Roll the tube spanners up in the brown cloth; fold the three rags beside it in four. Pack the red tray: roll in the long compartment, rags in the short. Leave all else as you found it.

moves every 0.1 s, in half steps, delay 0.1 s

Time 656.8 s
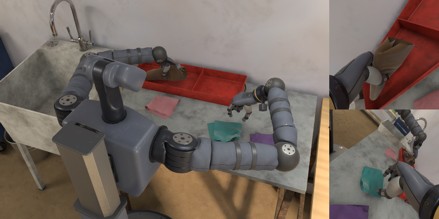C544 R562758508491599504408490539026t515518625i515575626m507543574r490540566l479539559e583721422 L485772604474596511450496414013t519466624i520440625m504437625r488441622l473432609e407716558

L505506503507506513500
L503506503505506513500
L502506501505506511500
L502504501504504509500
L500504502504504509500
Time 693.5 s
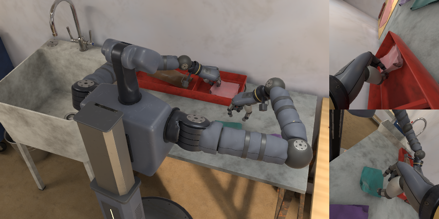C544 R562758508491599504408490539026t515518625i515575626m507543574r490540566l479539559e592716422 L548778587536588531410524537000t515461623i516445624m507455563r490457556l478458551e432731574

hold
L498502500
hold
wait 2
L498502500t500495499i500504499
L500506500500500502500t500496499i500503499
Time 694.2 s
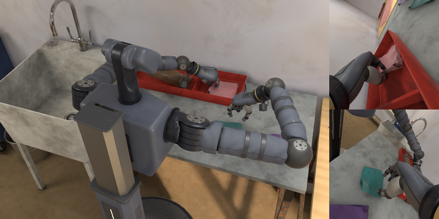C544 R562758508491599504408490539026t515518625i515575626m507543574r490540566l479539559e592716422 L547779587536588531410524537000t515461623i516445624m507455563r490457556l478458551e431732574

L500506500503500505500t500499500i500501500m500500502r500501502l500501501
L500504500503500505500t500504501i499496501m500503505r500501504l501502505
L498500500501500506500t500509501i499491501m499501511r500504507
L498500500501498506500t500507501i499493501r500502508l501501507
L499500502503500505500t500508500i499493500r500501505
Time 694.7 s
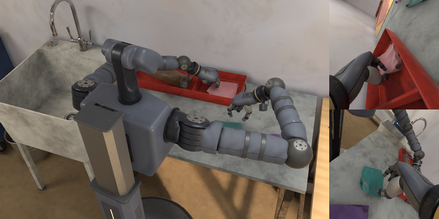C544 R562758508491599504408490539026t515518625i515575626m507543574r490540566l479539559e592716422 L547780587531589533409519537006t515468624i516438625m506457572r490460563l479461556e432730574

L498498500503500505500t500504500m500500502r500499503
L498498500501500506500t500505500i500496500r500500501l500500501
L498500500502500508500i500496500r500500501
L498500500504500507500t500504500
L498498500503500505500t500503500i500496500
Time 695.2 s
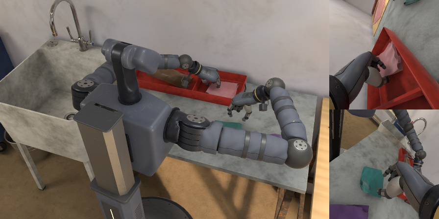C544 R562758508491599504408490539026t515518625i515575626m507543574r490540566l479539559e592716422 L546780588526590535408513537014t515474624i515433625m506457574r490460566l479461559e434729574

L498498500501500504500
L498498500501500504500
Lt500501500
hold
hold
L494496501504500507500t500501500
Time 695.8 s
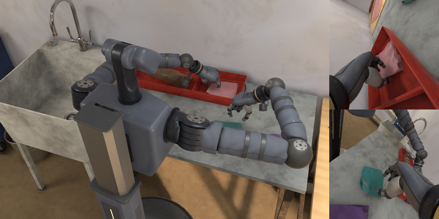C544 R562758508491599504408490539026t515518625i515575626m507543574r490540566l479539559e592716422 L546780588524590536408509537018t515476624i515429625m506457574r490460566l479461559e435727574

L488490503505500513500
L488482501505500511500
L490478500
L492476502501500504500
L494474501
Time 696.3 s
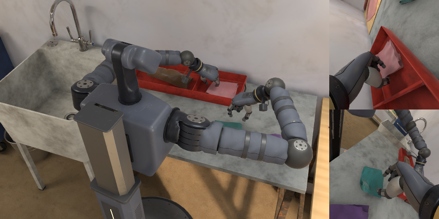C544 R563758508491599504408490539026t515518625i515575626m507543574r490540566l479539559e592716422 L543777588517590539407501538019t515477624i515429625m506457574r490460566l479461559e435723575

L496474499
L496474499
L498472500e497480503
L500476500e499478502
L500488500e502488501
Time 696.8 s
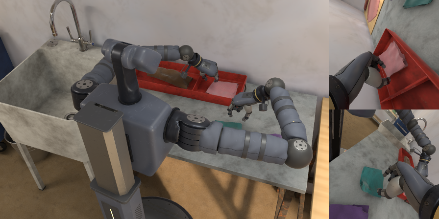C544 R562758508491599504408490539026t515518625i515575626m507543574r490540566l479539559e592716422 L542769589516591539407500538019t515477624i515429625m506457574r490460566l479461559e434718576

Le500498500
hold
hold
R502508500500496500500 L486490501499496502500t500501500i499499500
R504516501500494500500t500499500i500501500 L472480503495492503500
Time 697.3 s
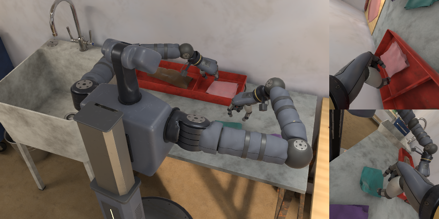C544 R562758508491599504408490539026t515518625i515575626m507543574r490540566l479539559e592716422 L542768589516591539407500538019t515477624i515429625m506457574r490460566l479461559e434717576

R503518503500492500500 L464474503494490501500
R503518505500490500500 L461472501494490501500t500501500i500499500
R505520505500490500500 L458472504492490502500
R507522502500490498500i500501500 L455472503490488502500t500502500i500498500
R507522502500490498500 L451472504491488504500
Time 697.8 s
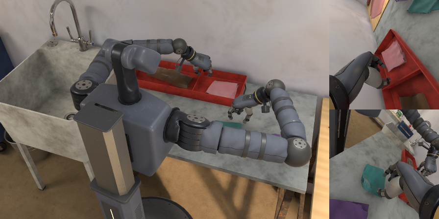C544 R564762509490599504405489531027t515518625i515576626m507543574r490540566l479539559e592718425 L532761589511593535404500529021t514478624i515428625m506457574r490460566l479461559e425714578

R505522503500490500500t500499500 L449472502492488502500
R503520503500492500500 L447474503492490502500
R502520501500494500500t500499500i500501500 L443478503490490502500t501501500i500499500
R502518501500496500500 L441482502490490502500e448486498
R502518500 L441486502492490502500e446486497
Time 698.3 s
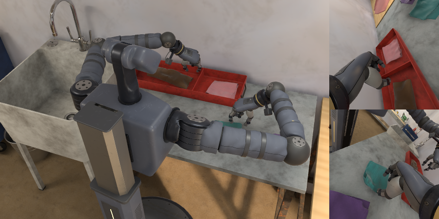C544 R565769510490599502403490523028t515517625i515577626m507543574r490540566l479539559e593721429 L516754590505596527402500518024t515480624i515426625m506457574r490460566l479461559e409709579

R500516500 L441488502492492502500
R500516500 L438490501492492500500
R500514500 L438492501492492500500
R500514500 L436494501492494500500
R500514500 L438492499491494498500
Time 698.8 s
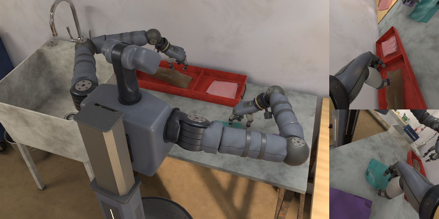C544 R565773510490599502403490522029t515517625i515577626m507543574r490540566l479539559e593722429 L499751590503598521400501510024t515480624i515426625m506457574r490460566l479461559e393709577

R500514500 L438492499491494498500
R500512500 L440496498491494498500
R500510500 L440496500493494496500
R500508500 L442496500493496496500
R500508498 L446496497493498498500e449498475
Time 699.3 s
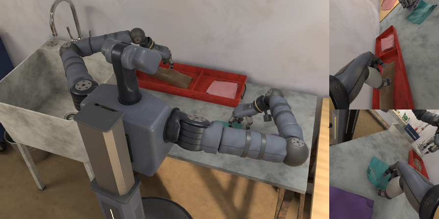C544 R565777510490599502403490522029t515517625i515577626m507543574r490540566l479539559e593723429 L482749590505599514400505504024t515480624i515426625m506457574r490460566l479461559e376711570

R500508498 L450498498495498497500e453498474
R500506500 L452498499495498497500e453500474
R500504500 L454500499495498497500
R500502500 L461500499
L477500497498500499500
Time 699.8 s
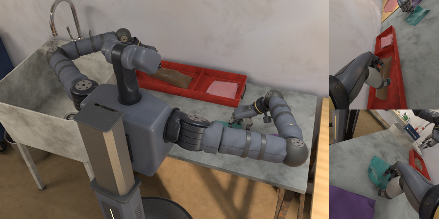C544 R565779510490599502403490522029t515517625i515577626m507543574r490540566l479539559e592723429 L470749589508599510400508502024t515480624i515426625m506457574r490460566l479461559e366710565

hold
hold
hold
R498508500500498500500
R498516500
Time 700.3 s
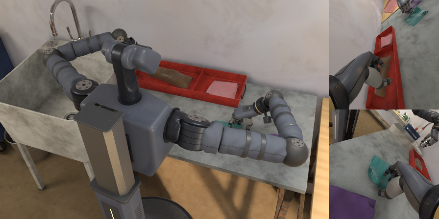C544 R566779510490599502403490522029t515517625i515577626m507543574r490540566l479539559e592723429 L467749589509599508400509502024t515480624i515426625m506457574r490460566l479461559e364711563

R500518500500500502500
R500516502
hold
hold
hold
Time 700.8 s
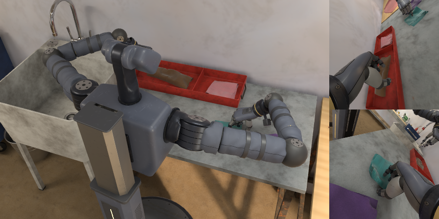C544 R565782510490599503403489522029t515516624i515577626m507543574r490540566l479539559e592725430 L467749589509599509400509502024t515480624i515426625m506457574r490460566l479461559e364711563

R498504499499498502500t500503500i500497500
R496504499499498504500t500508499i500492499m500500499r500501498l500500499
R494506499501500506500t501516498i501486498m500500497r500500497l500500498
R494506499t501517497i501486497l501500497
R494506499501500504500t501520495i502483495m500500497r500500497
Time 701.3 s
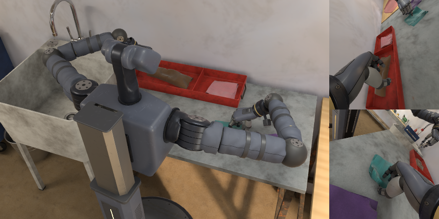C544 R564783510487599503403487521015t515526623i516567624m507543572r490540564l479539558e592725430 L467749589509599508400509502024t515480624i515426625m506457574r490460566l479461559e364711563

R494504501501500506500t501517495i502484495m500500497r500500497l501501497
R496500501501500506500t501512497m500500497r500500497
R496498501501500506500t501507499i501493499m500500497r500500497l500500498
R496500501501500506500i501494499m500500497r500500497l500500498
R496502501t500505499i500495499m500500497l500500498
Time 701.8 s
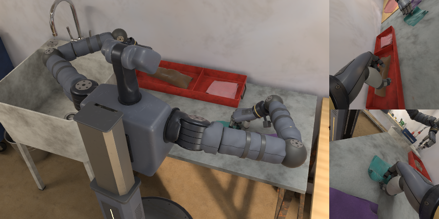C544 R563783510482598504404482521000t516539621i517556622m507543567r491540560l479539554e592726430 L467749589509599508400509502024t515480624i515426625m506457574r490460566l479461559e364711563

R498502500499500504500t500503500i500497500m500500497r500501498l500501498
R498500499499500504500t500502500i500498500
R498500500501500504500t500500501i500501501m500500501r499500501l500500501
R498502500t499496501i499505501m500500505r499499504
R498502500500500502500t499493502i499507502m499500509r500500508l500499505
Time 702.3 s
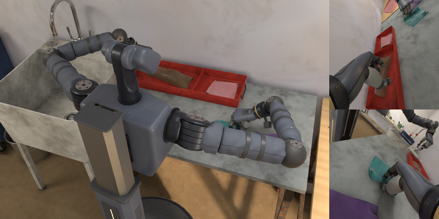C544 R562783510479598504405478521000t516538623i516557624m507543566r490540559l479540553e592727430 L467749589509599509400509502024t515480624i515426625m506457574r490460566l479461559e364711563

Rt499492502i499507502
Rt499491502i499503501r500501503
Rt499491502m500500502r500500502l500500502
Rt499490502
Rt498489502l500500502
Rt499494502m500501501
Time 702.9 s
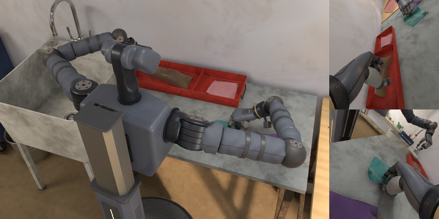C544 R562783510478597504405478521004t516534623i515563625m506543574r490540566l478539559e592727430 L466749589509599508400509502024t515480624i515426625m506457574r490460566l479461559e364711563

Rt500501500i501495499m500501500r500500499
R500506500t500507498i501491497m500500497r500500497l501500498
Rt501513496i503485495
R496504501500500502500t501513496i502487496m500500497r500500497l501501497
Rt502516494i503485494m500500497r500500497l501500498
R496500499t501516494i502484494m500500497r500500497l500500498
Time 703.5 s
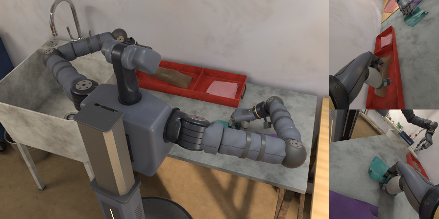C544 R562783510478597504405477521000t516539622i517556624m506543571r490540563l479539557e592727430 L467749589509599508400509502024t515480624i515426625m506457574r490460566l479461559e364711563

Ri502484493m500500497r500500497l500500498
R498502500502500501500t501517493i503484493m500500497r500500497l500500498
R498502500i503483493m500500497l500501498
R498502500m500500497r500501497l500501498
Rm500500497l500501498
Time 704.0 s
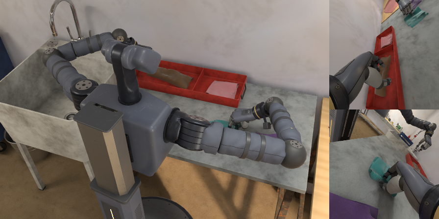C544 R561783511477597506405476521000t516540623i517556624m506544566r491540559l479540553e592727430 L467749589509599508400509502024t515480624i515426625m506457574r490460566l479461559e364711563

Rm500501498
Rt502518493m500501498r499501499l500501499
Rm500501499
Rr499501499
Ri504482492r500502499
Rt502518493
hold
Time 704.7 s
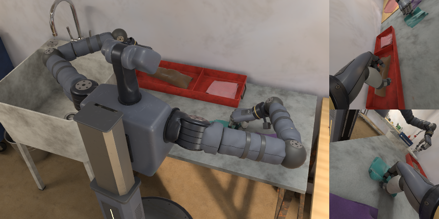C544 R561783511477597506405476521000t517540623i520556624m507545563r490542556l478542551e592727430 L467749589509599508400509502024t515480624i515426625m506457574r490460566l479461559e364711563

Ri492487494
R500500500t504514494i492490495
Ri494488494
R500496500t509514495i499484493
R498490500500500498500
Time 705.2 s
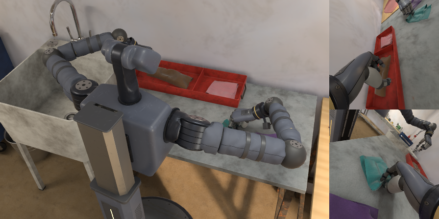C544 R561783511477597506405476521000t507545621i520552624m507545563r490543556l478542551e592727430 L467749589509599508400509502024t515480624i515426625m506457574r490460566l479461559e364711563

R496482501
R496476501499502496500t512516495i503482492
R496474501499502496500
R494474501499500496500t512516494 L500500500
R494474501499500496500t511516494
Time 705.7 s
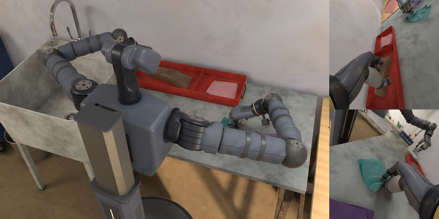C544 R560778511479598505405479522000t506545621i520552624m507545563r490543556l478542551e592725429 L467749589509599508400509502024t515480624i515426625m506457574r490460566l479461559e364711563

R497474503499500496500i500484492
R496476501497500497500e503486503
R496480501t511516494
R498484500500500498500
Ri503483492
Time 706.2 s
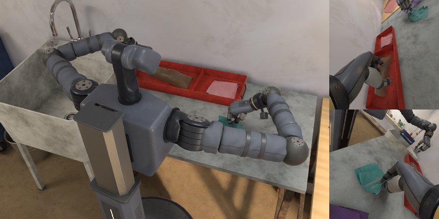C544 R559771511483598503404482522000t503545621i517551624m507545563r490543556l478542551e593722430 L467749589509599508400509502024t515480624i515426625m506457574r490460566l479461559e364711563

R500498500
hold
Ri502484492
hold
hold
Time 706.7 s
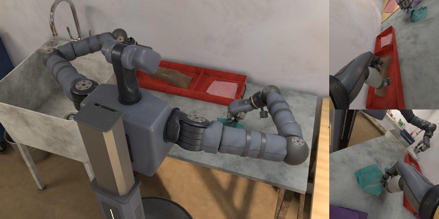C544 R559771511483598503404483522000t504546621i518549623m507545563r490543556l478542551e593722430 L467749589509599508400509502024t515480624i515426625m506457574r490460566l479461559e364711563

hold
Rt514516494
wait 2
R500502500t514514495i503487493
Rt513511497i502490495
R498502500t513508498i501492496
R498502500502498500500t513507499i501493497
R500502500t513505500i501494498
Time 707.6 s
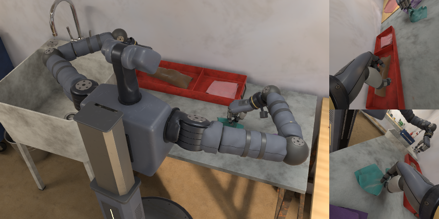C544 R559771511483598504404483522000t503546620i517549623m507545563r490543556l478542551e593722430 L467749589509599508400509502024t515480624i515426625m506457574r490460566l479461559e364711563

Ri501495498
Rt513504500i501496498
hold
Ri500497499
Rt512503501
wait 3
R503504503500504500500
R506510507500508500500
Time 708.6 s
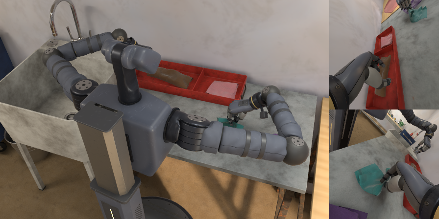C544 R559771511483598504404483522000t503546621i518549624m507545563r490543556l478542551e593723430 L467749589509599508400509502024t515480624i515426625m506457574r490460566l479461559e364711563

R506514509498510500500
R508514508500510500500
R508516508500512500500
R508516508500514500500
R511516510500514500500
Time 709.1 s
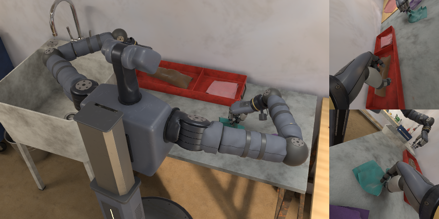C544 R561776514483598505407483532000t503546621i518549624m507545563r490543556l478542551e592723429 L467749589509599508400509502024t515480624i515426625m506457574r490460566l479461559e364711563

R511516510500516500500
R511516510500516500500
R510514508502514500500
R510512506502512500500
R507510504500510500500
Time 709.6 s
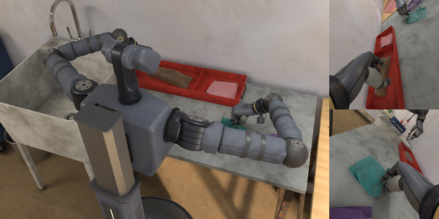C544 R564779516484598508412482543000t503546621i518549624m507545563r490543556l478542551e592724428 L467749589509599508400509502024t515480624i515426625m506457574r490460566l479461559e364711563

R505506503500506500500
hold
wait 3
Rt513501501i500499499m500500502r500499502l500499501
Rt512495503i499504501m500498504r500496504l501499504
Rt512491503i498508502m500500507r500498508l501498507
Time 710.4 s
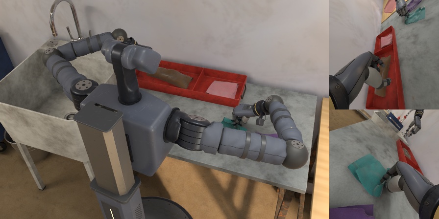C544 R565781517485598508414482547000t503546621i518549624m507545564r490542557l478541552e592724427 L467749589509599508400509502024t515480624i515426625m506457574r490460566l479461559e364711563

Rt513487503i498512502m500499509r500499505l500499504
Rt514490503i498510502m500500506r500500503
R500500500500500498500t507490500i498509500m500500502r500500502l500500502
Rt500496500i499504500m500500502
Rt498495500i500505500r500500502
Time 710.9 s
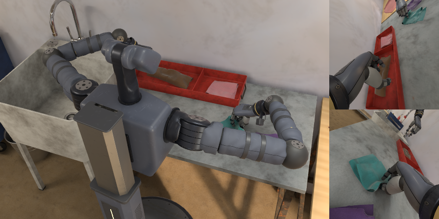C544 R565781517485599508414483547005t518532625i515561626m507544573r490540563l478540557e592724427 L467749589509599508400509502024t515480624i515426625m506457574r490460566l479461559e364711563

R502498500500500498500i500503500r500500502
R506498499t499496500i500505500l500499501
R505500497497500497500i500503500
R505500497t499496500i500504500
R504498499
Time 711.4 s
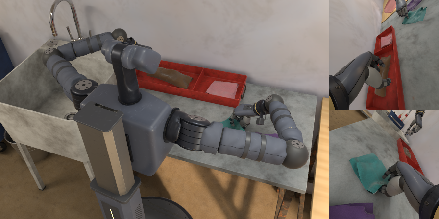C544 R566781516487599507413486548015t516526624i515568626m507544575r490540566l478539560e592724427 L467749589509599508400509502024t515480624i515426625m506457574r490460566l479461559e364711563

R502498500500500498500
R500500500
hold
hold
R509498504500494498500t500499500i500501500
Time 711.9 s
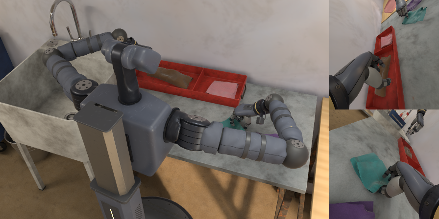C544 R566781516488599507413487548018t515523625i515570626m507544575r490540566l478539560e592724427 L467749589509599508400509502024t515480624i515426625m506457574r490460566l479461559e364711563

R518496508497488497500t500498500i500502500
R521494509497484497500
R518488508500480498500t500497500i499503500
R515478504500474498500
R511470503500468500500t500497500i500503500
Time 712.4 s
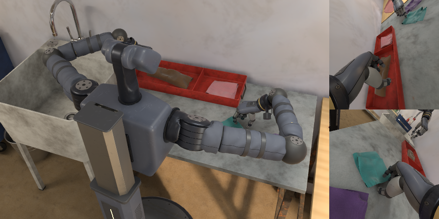C544 R571778518490599503406489532023t515521625i515573626m507544575r490540566l478539560e593725435 L467749589509599508400509502024t515480624i515426625m506457574r490460566l479461559e364711563

R507466502500466500500
R502468501500466500500t500498500i500502500
R498470499500468500500e502492534
R493472498500470498500t500498500i500501500
R491474498500470498500
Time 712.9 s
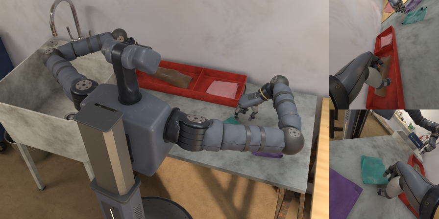C544 R572769518489599501401489501027t515518625i515576626m507544575r490540566l478539560e594724444 L467749589509599508400509502024t515480624i515426625m506457574r490460566l479461559e364711563

R489476498498472500500i500501500
R489478497498476500500
R489482497500480500500
R493488498500488500500
hold
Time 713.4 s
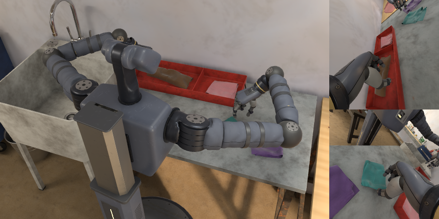C544 R569764517490599498402489481028t515517625i515576626m507544575r490540566l478539560e593724449 L467749589509599508400509502024t515480624i515426625m506457574r490460566l479461559e364711563

hold
hold
R481502498500492498500t500499500i500501500
R462502497501486496500t500498500i500502500
R453504495501482496500
R452506495501480496500t501497500i500503500
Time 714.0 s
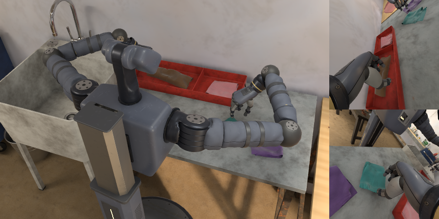C544 R564764517492600498404491474030t514516625i515578626m507544575r490540566l478539560e593724452 L467749589509599508400509502024t515480624i515426625m506457574r490460566l479461559e364711563

R450510496503478495500i500502500
R450514496503476495500t500497500i500502500e497502521
R452516495503476495500
R455518494502478493500t500498500i500502500
R460520495502478493500
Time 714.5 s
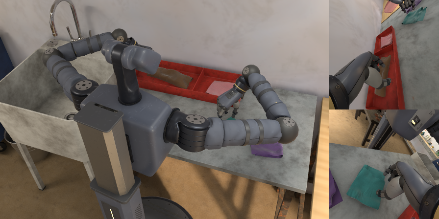C544 R550768516498600499412497453034t515513625i515580626m507544575r490540566l478539560e592726458 L467749589509599508400509502024t515480624i515426625m506457574r490460566l479461559e364711563

R464524496503478495500
R470530495503480497500
R474534496503484497500
R479534497503486497500
R485532497503488497500
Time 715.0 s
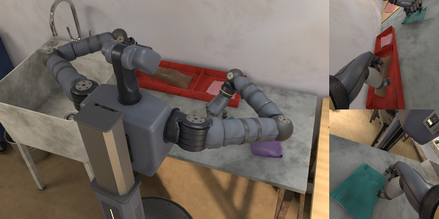C544 R542775515502600501421502439036t515512625i515582626m507544575r490540566l478539560e590729462 L467749589509599508400509502024t515480624i515426625m506457574r490460566l479461559e364711563

R492520500
R498506500502498500500
hold
hold
R500504502
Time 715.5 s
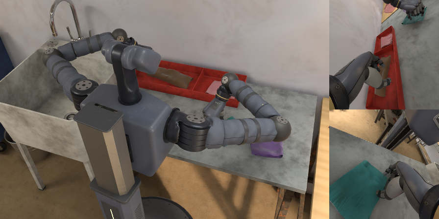C544 R540779515503600503425505434036t515512625i515582626m507544575r490540566l478539560e589732463 L467749589509599508400509502024t515480624i515426625m506457574r490460566l479461559e364711563

R503510503500500498500
R505512503
R504510501
R502506500
R500502500
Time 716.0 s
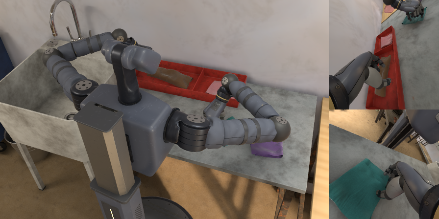C544 R541782516504600503425505434036t515512625i515582626m507544575r490540566l478539560e589732464 L467749589509599508400509502024t515480624i515426625m506457574r490460566l479461559e364711563

hold
hold
R500500498t500504500i500497500m500500499
R498500499502500500500t500508499i500493499m500500497r500500497l501501498
R497502497t500502500i500498500m499500500r499500500l501500500
R497502497t500506499i500494499m500500499r500500499l500500499
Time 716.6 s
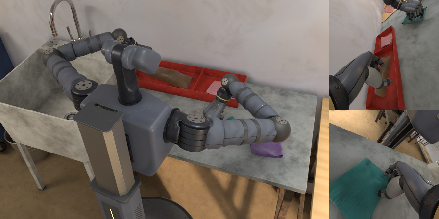C544 R541782515504600504425506434028t515517624i515577625m506544573r490540565l479539559e589733463 L467749589509599508400509502024t515480624i515426625m506457574r490460566l479461559e364711563

R497500497t500501500i500499500m500500501r500500501l500500501
R495500497501500498500t501505500i501494500m500500499r500500499l500500499
Rt501507499i501492499m500500497r500500497l501500497
R497500497t501508499i501492499
R495500497502500500500t500507499i500493499m500500497r500500497
